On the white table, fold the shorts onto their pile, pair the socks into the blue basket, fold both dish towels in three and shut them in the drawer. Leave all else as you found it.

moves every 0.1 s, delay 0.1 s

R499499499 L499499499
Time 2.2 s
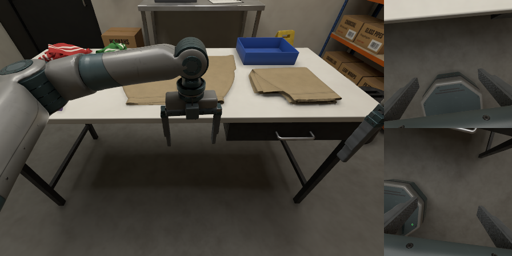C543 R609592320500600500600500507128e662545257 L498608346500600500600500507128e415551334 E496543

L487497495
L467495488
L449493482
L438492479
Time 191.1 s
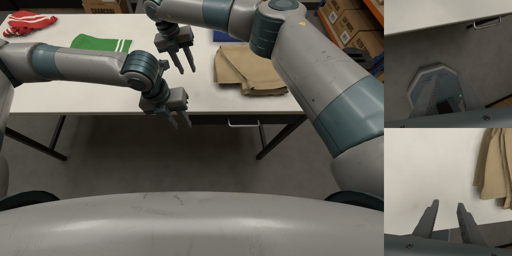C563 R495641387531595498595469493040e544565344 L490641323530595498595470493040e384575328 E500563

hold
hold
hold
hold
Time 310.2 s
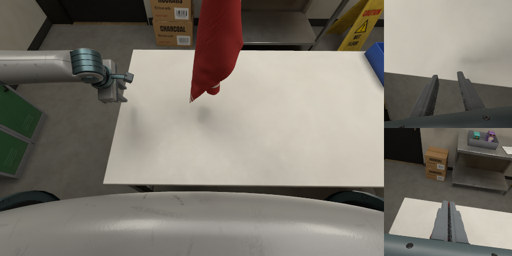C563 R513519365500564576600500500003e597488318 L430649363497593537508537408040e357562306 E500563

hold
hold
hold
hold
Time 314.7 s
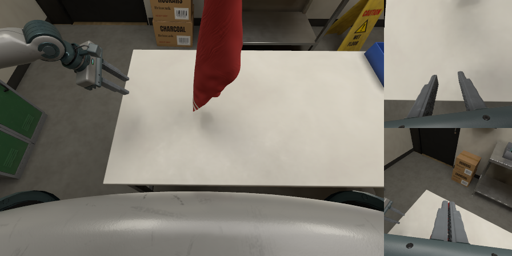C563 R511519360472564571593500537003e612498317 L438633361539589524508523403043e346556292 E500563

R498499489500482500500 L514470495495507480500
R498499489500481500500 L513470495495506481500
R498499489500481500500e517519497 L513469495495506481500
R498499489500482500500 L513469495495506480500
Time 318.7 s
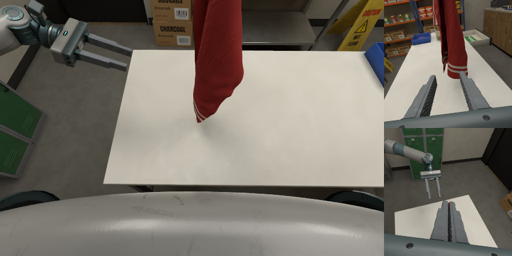C563 R507519348431564533543500590003e626519316 L452597356594534492491501400049e345565288 E500563

hold
hold
hold
hold
L507504501499503499500
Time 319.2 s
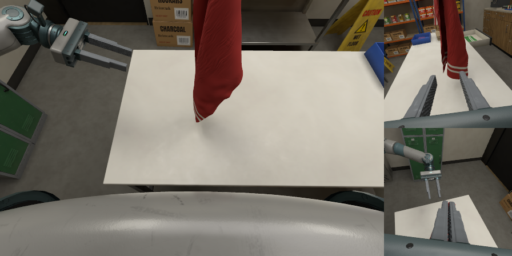C563 R507519348431564533543500590003e626519316 L452597356594534492491501400049e345565288 E500563

L514510503499505498496e513509520
L524517506499508497500e523518532
L531522509499510497497e531527538
L535525511499512497500e538534541
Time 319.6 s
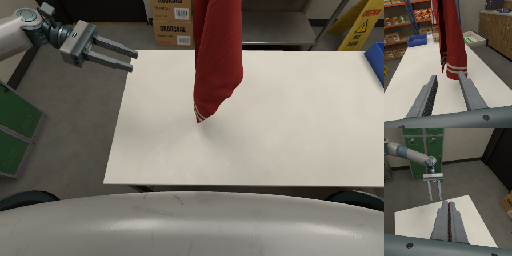C563 R507519348431564533543500590003e626519317 L455600357594533487486500401045e348568293 E500563

L536526511499513496497e544541540
L537527511499513496500e547539538
L537528510499512496497e550534539
L536527511499512496500e553530538
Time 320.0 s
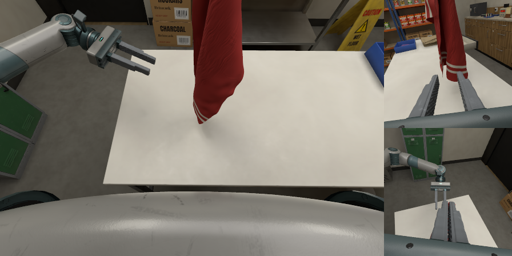C563 R507519348431564533543500590003e626519316 L468610361592528471470499404037e361579306 E500563

L536527511499512497497e558532535
L536527511499513497500
L535527510498512497500
L530522508499510497500
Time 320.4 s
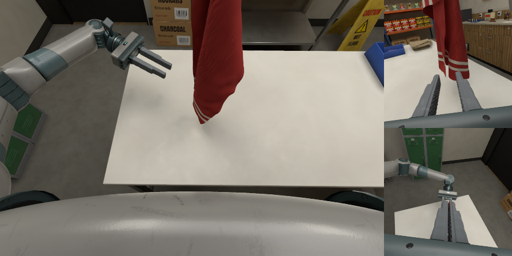C563 R507519348431564533543500590003e626519316 L479619365588523458457499410033e379590317 E500563

L523517506499508498500
L513510503
hold
L502501499
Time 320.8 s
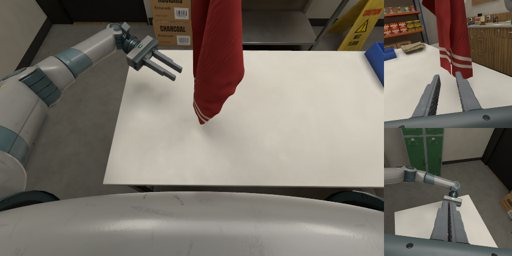C563 R507519347431564533543500590003e625519316 L486625367584520450449499414033e394594324 E500563

hold
L500499499
hold
hold
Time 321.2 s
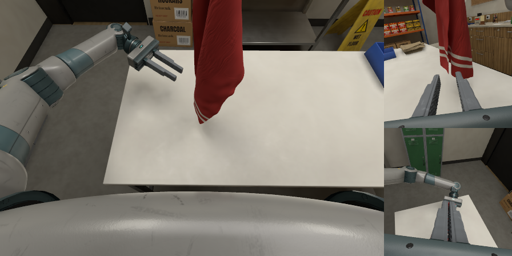C563 R507519347431564533543500590003e626519316 L487625367584521450449499414033e395594325 E500563

hold
L498499499
hold
hold
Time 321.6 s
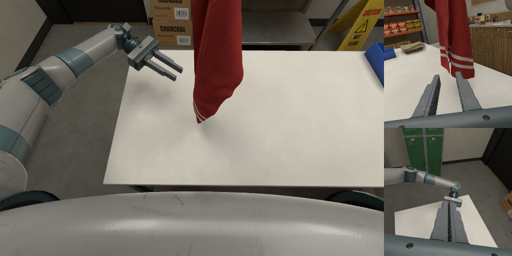C563 R507519347430564533543500590003e626519316 L487625367584521450449499414033e395594325 E500563

hold
hold
hold
hold
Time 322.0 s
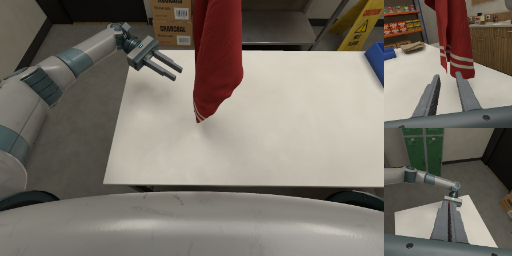C563 R507519347431564533543500590003e626519316 L486625367584521450449499414033e395594325 E500563

hold
L502499497500497499497
L505500495500494499495
L508502492500489499500
L511503490500486499497e473511478
L512503489500484498500e470512474
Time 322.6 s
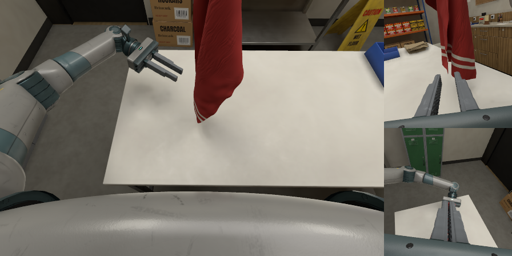C563 R507519347430564533543500590003e626519316 L488626366587520455454500411028e391596322 E500563

L512503489500483498500
L512504489500483498500
L512503490500483498497
L510503490500486498500
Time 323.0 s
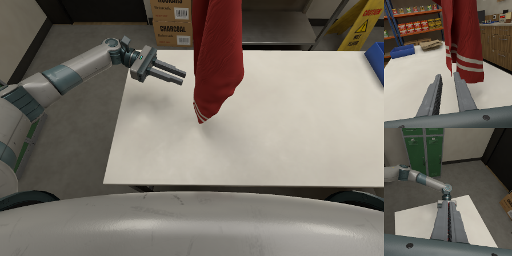C563 R507519348430564533543500590003e626519316 L492627363594519472471500404025e381599313 E500563

L507502492500489499500
L504500495
L502499498500497499500
hold
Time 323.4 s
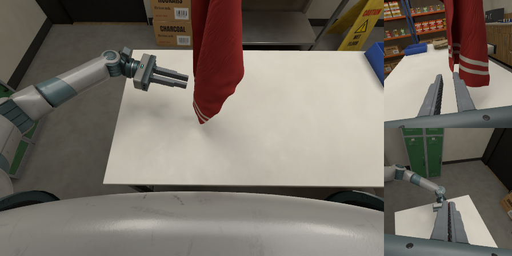C563 R507519348430564533543500590003e626519316 L495628361597518485484500401022e376602306 E500563

hold
hold
hold
hold
hold
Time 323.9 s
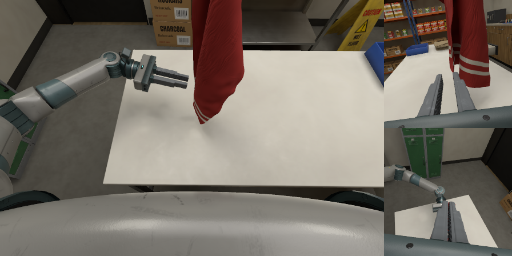C563 R507519348431564533543500590003e626519316 L495628361598517485485500401022e375603306 E500563

L501499498
hold
hold
hold
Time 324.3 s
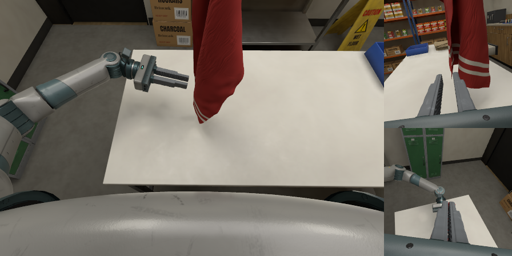C563 R507519348431564533543500590003e626519316 L495628361598517485485500401022e376603306 E500563

hold
hold
hold
hold
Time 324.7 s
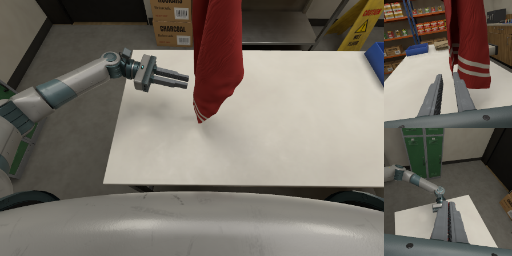C563 R507519348431564533543500590003e626519316 L495628361598517485485500401022e376603306 E500563

hold
hold
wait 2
L504500498
L509501498
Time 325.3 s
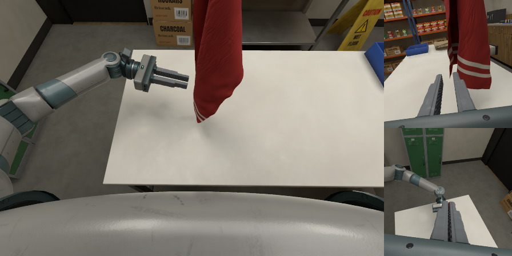C563 R507519348431564533543500590003e626519316 L495628361598517485485500401022e376603306 E500563

L515502497
L520503496500500501500e511502508
L522504496e512502509
L523503497e513502509
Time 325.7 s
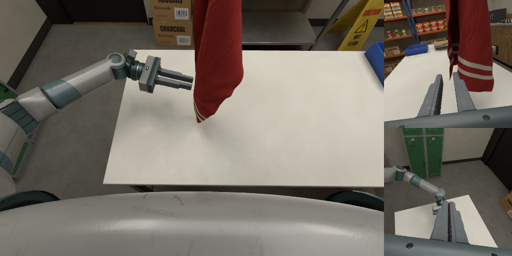C563 R507519348431564533543500590003e626519316 L500629360597517485485500401022e378604307 E500563

L524504496e514505508
L523503496500499500500e514505507
L520503496
L515502497
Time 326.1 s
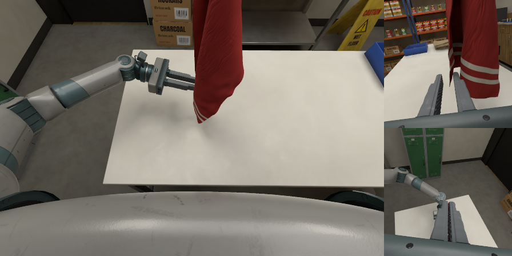C563 R507519348431564533543500590003e626519316 L506630359597517485485500401022e381605309 E500563

R500499498 L509501497
hold
hold
L500499499
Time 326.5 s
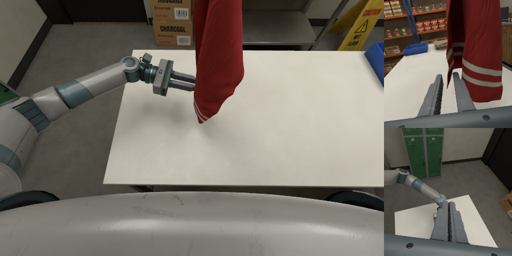C563 R507519348431564533543500590003e626519316 L510631359597517486486500401022e384606310 E500563

hold
hold
hold
hold
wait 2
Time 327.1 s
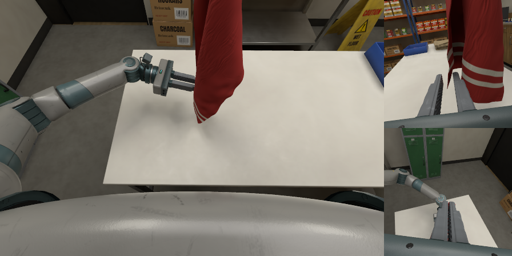C563 R507519348431564533543500590003e626519316 L510631359597517486486500401022e384606310 E500563

hold
hold
L500499499500500500478
hold
hold
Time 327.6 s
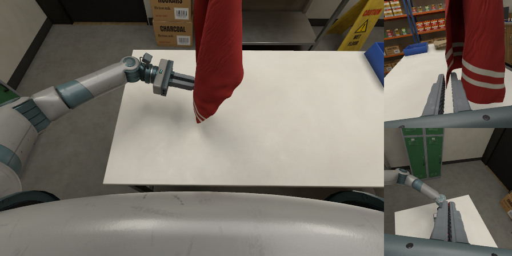C563 R507519348431564533543500590003e626519316 L510631359597517486486500401002e384606310 E500563

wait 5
R506500502500503499500 L492498502501499503500
R514502506499505499500 L483497506502498507500
R523503511498508498500e512501490 L471495511504497512500
R530504515498510498500e515502487 L462493515505496515500
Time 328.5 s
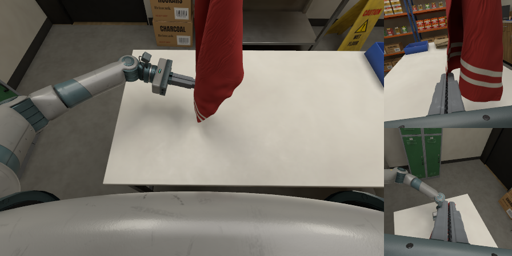C563 R509519348432565534545500589003e626519315 L509631359597520487487500401002e382604310 E500563

R535505518498512498500e516502485 L457492517506495517500
R536507519498513498500 L455490518506494518500
R536510519497513498500 L455488517507494519500e472449503
R535512519497513497500 L456485518507494519500e476448503
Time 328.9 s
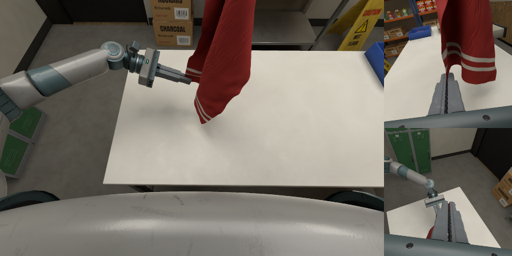C563 R519521354438567541555501583003e632520311 L496629365593537494491504400002e372591311 E500563

R535514520497513497500 L456484517506495519500e479449502
R534516520497514497500 L457482517506495518500e483452501
R533519520497514498500 L459480517506495518500
R531521520497513498500 L460477517507494518500
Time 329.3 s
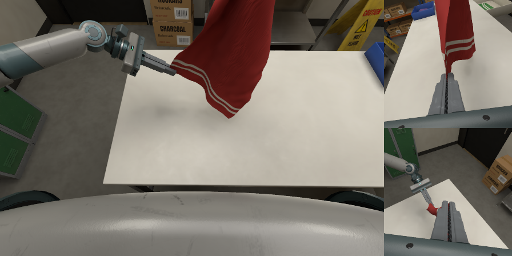C563 R530526361446570547567503574003e636521307 L482624371583556503496510401002e364574311 E500563

R530523520497513498500 L462475516507494519500
R529524520497513497500 L462473516506494519500
R527526521498513497500 L465471516506494519500
R525528521498513497500 L466469516506494519500
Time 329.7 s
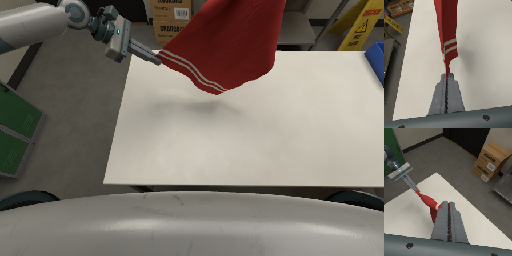C563 R540533368455573551577503563003e639525304 L469617377569571512500517402002e360560311 E500563

R523530521497513497500 L468467516507494519500e501461505
R521531521497513498500 L470466516507494518500e504462505
R519533521497513498500 L473465516506494518500e507463507
R516535522498513498500 L475464515506494518500e510464508
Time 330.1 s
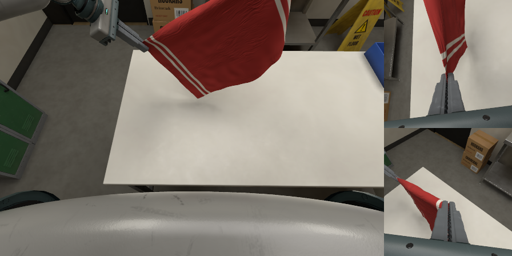C563 R548543375465576555586503551003e640528304 L458607382552583522502524403002e359548311 E500563

R514535522498514497500 L477462515506495519500
R512537522497514497500e494510510 L479460515507495519500
R510537522497513497500 L482459515507494519500
R508538522497513498500 L484458515507494519500
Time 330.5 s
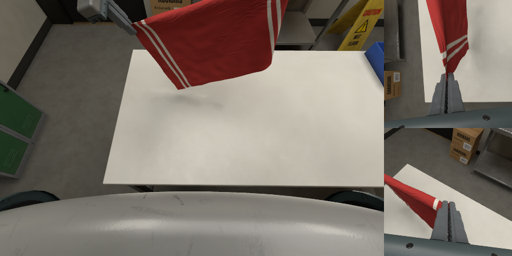C563 R553555383475578557592502538003e639532306 L450595388533590530502531405002e362536313 E500563

R505539522498513498500 L487459515506494519500
R503538522498513498500 L488459514506494518500
R502532518498511498500 L491465512505495515500
R501525514498508498500 L493472508505496512500
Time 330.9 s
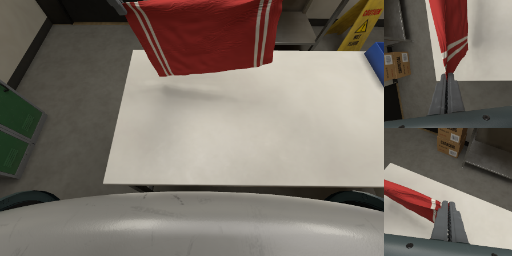C563 R555568391485581557597501524003e636535311 L446582393511592538501538408002e369524317 E500563

R500514507499505498500 L496482504
L497490501502499504500
hold
R500499499 L499499499
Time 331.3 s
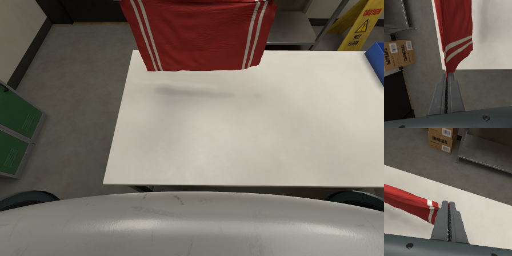C563 R555574394491582557599500517003e633537314 L444575395501591542499542409002e373519318 E500563

hold
hold
hold
hold
